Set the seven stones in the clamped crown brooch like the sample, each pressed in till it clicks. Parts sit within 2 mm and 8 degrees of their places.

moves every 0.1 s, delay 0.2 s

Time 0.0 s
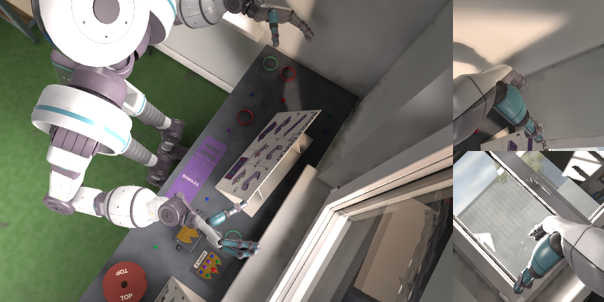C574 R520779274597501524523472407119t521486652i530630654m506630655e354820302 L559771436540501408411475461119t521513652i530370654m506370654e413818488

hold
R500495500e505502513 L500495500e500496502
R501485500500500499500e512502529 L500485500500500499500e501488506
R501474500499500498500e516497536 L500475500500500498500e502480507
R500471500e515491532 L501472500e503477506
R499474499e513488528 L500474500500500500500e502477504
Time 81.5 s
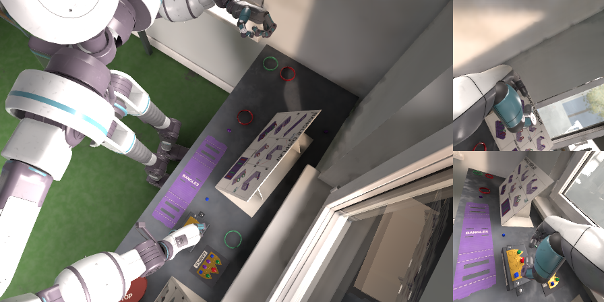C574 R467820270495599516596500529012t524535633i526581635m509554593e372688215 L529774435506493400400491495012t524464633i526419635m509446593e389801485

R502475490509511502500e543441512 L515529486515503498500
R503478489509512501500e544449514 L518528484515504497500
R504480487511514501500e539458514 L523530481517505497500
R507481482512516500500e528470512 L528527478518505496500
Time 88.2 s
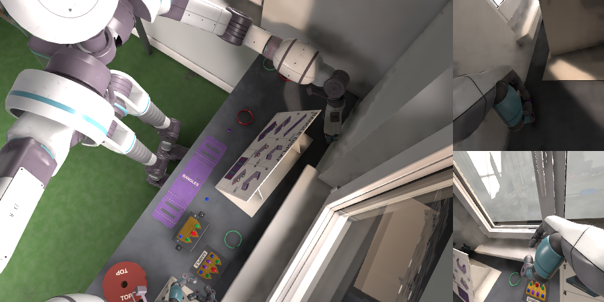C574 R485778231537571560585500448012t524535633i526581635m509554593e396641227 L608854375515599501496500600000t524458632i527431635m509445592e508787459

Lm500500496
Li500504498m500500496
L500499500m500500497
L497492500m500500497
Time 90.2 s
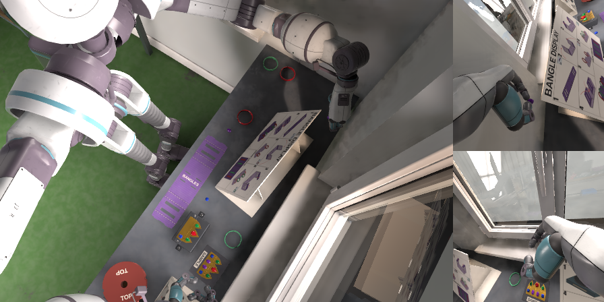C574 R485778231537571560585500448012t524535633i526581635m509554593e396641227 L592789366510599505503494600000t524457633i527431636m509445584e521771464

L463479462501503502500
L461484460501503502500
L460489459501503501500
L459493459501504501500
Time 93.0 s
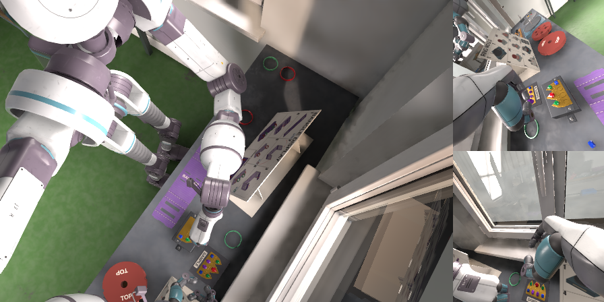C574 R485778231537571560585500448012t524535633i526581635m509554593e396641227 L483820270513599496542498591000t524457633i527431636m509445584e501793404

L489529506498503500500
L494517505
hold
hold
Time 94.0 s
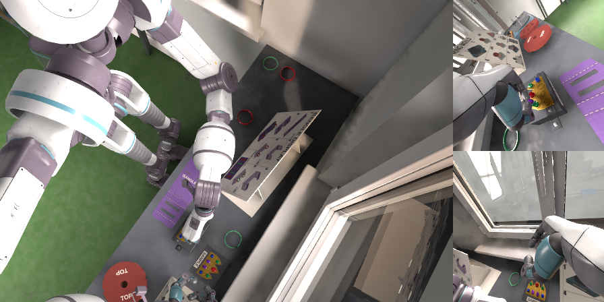C574 R485778231537571560585500448012t524535633i526581635m509554593e396641227 L475838272514599493547500588000t524457633i527431636m509445584e494799409

L483501506
L483501506t501498500i501503499m500500501
L486501506
L489502505
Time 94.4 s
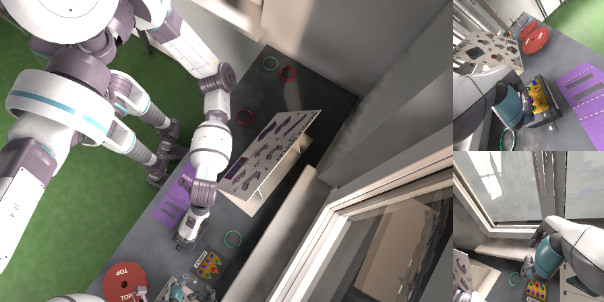C574 R485778231537571560585500448012t524535633i526581635m509554593e396641227 L471839273514599493547500588000t524457633i527431636m509445584e492801410

R500500500 L493503503
L497505501
hold
L500502500t500498499i500502499
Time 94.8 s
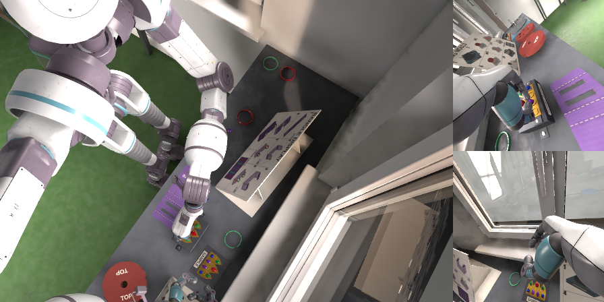C574 R485778231537571560585500448012t524535633i526581635m509554593e396641227 L466839275514599492547500588000t525457634i528432636m509445585e490802412

Lt500499500i500501500
L500502500t500501500i500499500
hold
Lt500502500i500499500
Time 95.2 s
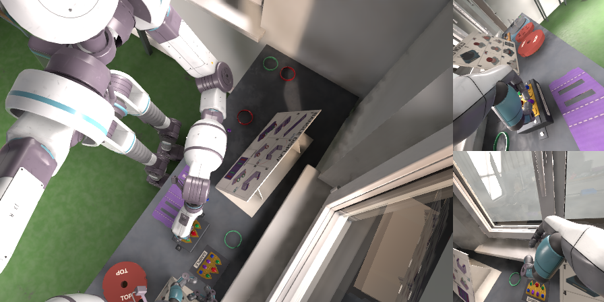C574 R485778231537571560585500448012t524535633i526581635m509554593e396641227 L466840275514599493547500588000t525457634i528432636m509445585e490802412

Lt500502500i500499500
Lt500504500i499496500
Lt500506500i499490500m500500502
Lt500507499i499489499m500501505
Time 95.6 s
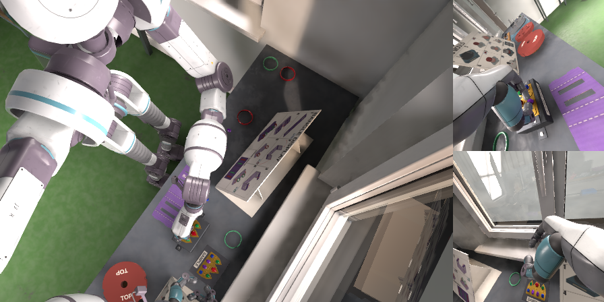C574 R485778231537571560585500448012t524535633i526581635m509554593e396641227 L466841275514599493547500588001t525459634i528430636m509445585e490803412

Lt500504500m500501506
Lt500501500i499496500
Lt500499500i499497500m500500503
L500499500i499498501
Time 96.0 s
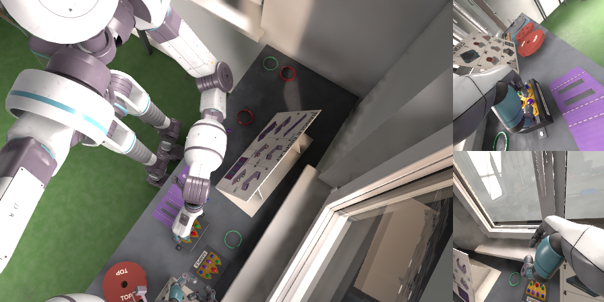C574 R485778231537571560585500448012t524535633i526581635m509554593e396641227 L466840275514599492547500588012t525466633i527420635m509446591e490803412

L501493502501499501500
L504485506501497503500
L510481517502495506500i500501500
L515481528503493509500
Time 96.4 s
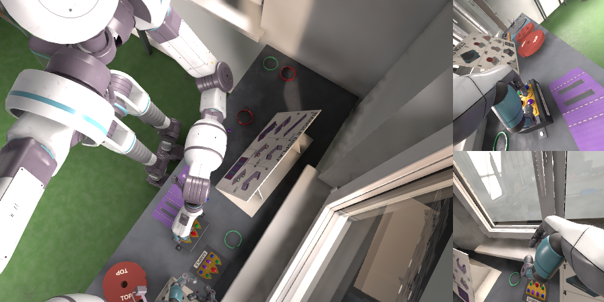C574 R485778231537571560585500448012t524535633i526581635m509554593e396641227 L466839276513599493546500589013t524465633i526418636m509446593e490802413

L520484539503492511500
L523489546503492511500
L525495549503492510500
L525498550502493509500
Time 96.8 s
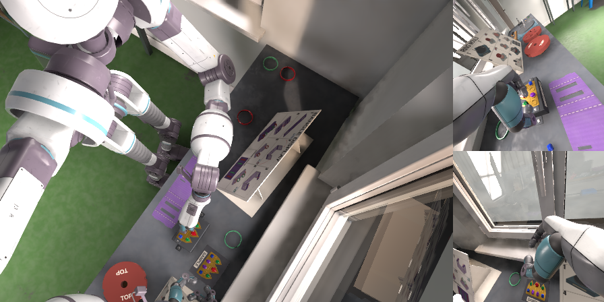C574 R485778231537571560585500448012t524535633i526581635m509554593e396641227 L472831289500600497537503593012t525465633i526419635m509446593e493802427

L525501550502494508500
L524503550502495507500
L523505549502496506500
L522507547502496505500
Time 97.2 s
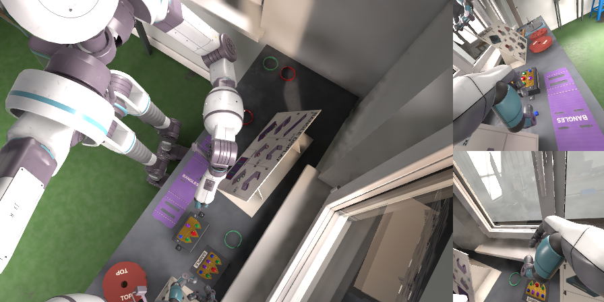C574 R485778231537571560585500448012t524535633i526581635m509554593e396641227 L481831308490599499528504596012t525465633i526419635m509446593e494801443

L519505540501496504500
L515504532501497503500
L508503518
hold
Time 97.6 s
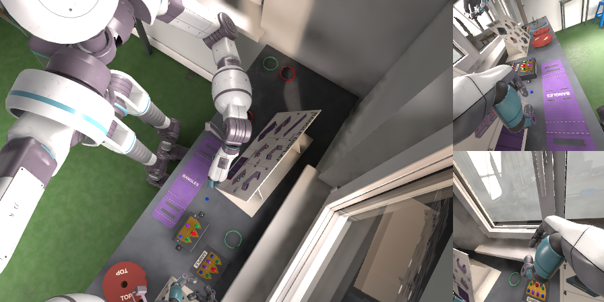C574 R485778231537571560585500448012t524535633i526581635m509554593e396641227 L490833327483598499522505597012t525465633i526419635m509446593e493798463

hold
L500500499
hold
Le492506497
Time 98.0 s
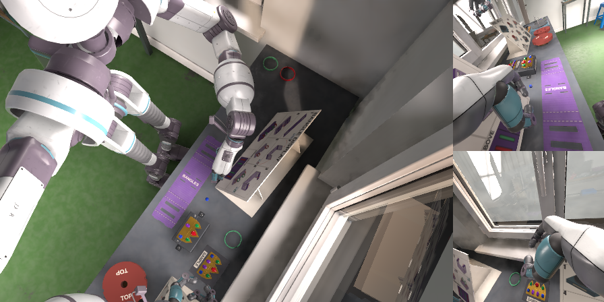C574 R485778231537571560585500448012t524535633i526581635m509554593e396641227 L492833331481598500521504598012t525465633i526419635m509446593e493796467

Le479516492
Le470522488
Le467523486
Le466522483
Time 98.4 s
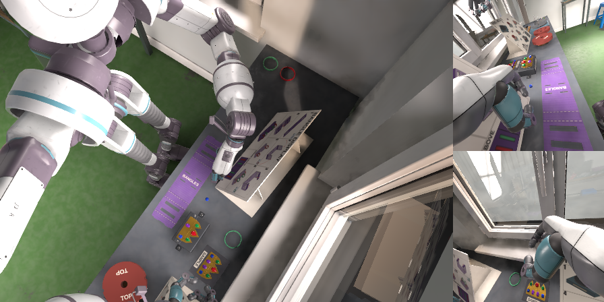C574 R485778231537571560585500448012t524535633i526581635m509554593e396641227 L492833331481598500521504598012t525465633i526419635m509446593e489799466

L499500499e466521481
Le465520480
Le465518478
Le465516476
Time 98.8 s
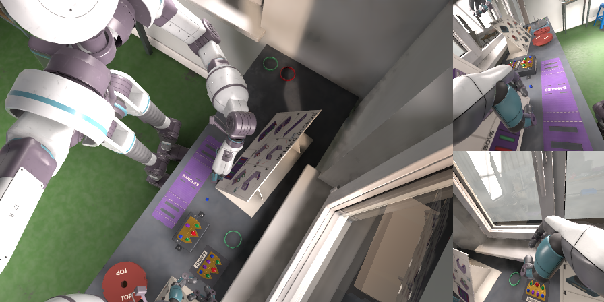C574 R485778231537571560585500447012t524535633i526581635m509554593e396641227 L492833331481598499521505598012t525465633i526419635m509446593e471811457

Le469513477
hold
hold
hold
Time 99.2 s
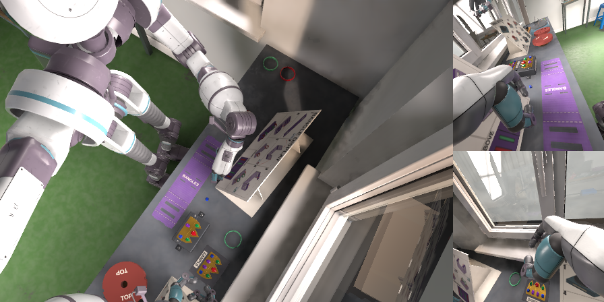C574 R485778231537571560585500448012t524535633i526581635m509554593e396641227 L492833331481598499520505598012t525465633i526419635m509446593e460816450

hold
hold
L503502510e497500507
L507505522501499501500e496499516
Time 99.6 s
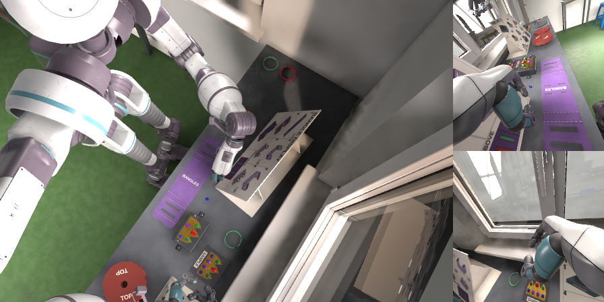C574 R485778231537571560585500448012t524535633i526581635m509554593e396641227 L492833331481598500520504598012t525465633i526419635m509446593e460816449

L512508534501498502500e496497526
L515510541501498501500e496494533
L516512546502498501500e495492536
L516513548502498501500e494491537
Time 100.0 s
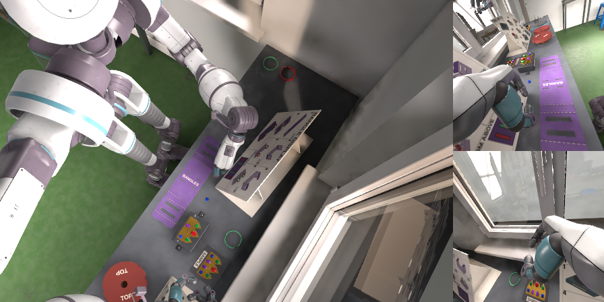C574 R485778231537571560585500448012t524535633i526581635m509554593e396641227 L495836342480598500519503598012t525465633i526419635m509446593e458815459

L517513548502498502500
L517513548501498502500
L517511547501498501500
L515511544502499501500
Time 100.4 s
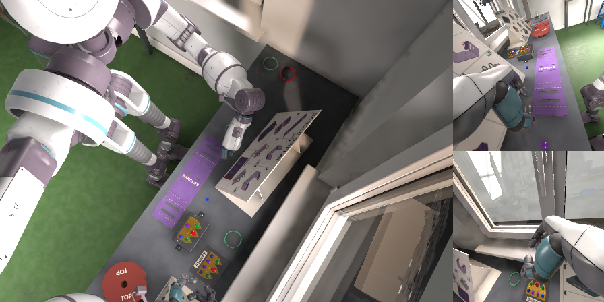C574 R484778231537571560585500448012t524535633i526581635m509554593e396641227 L502841362478597502516502599012t525465633i526419635m509446593e456810475

L513508536502499501500e497491522
L510506527501499501500e496493515
L505504515501499501500
hold
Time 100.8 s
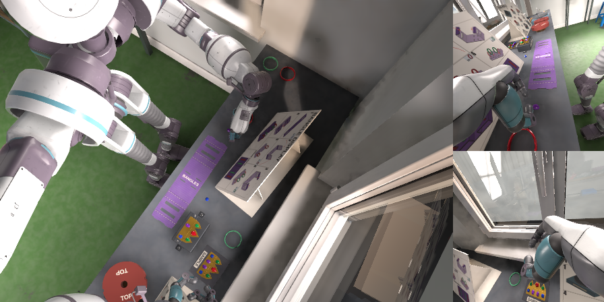C574 R485778231537571560585500448012t524535633i526581635m509554593e396641227 L507845377477597503514501599012t525465633i526419635m509446593e455807484

L500500500
hold
hold
hold
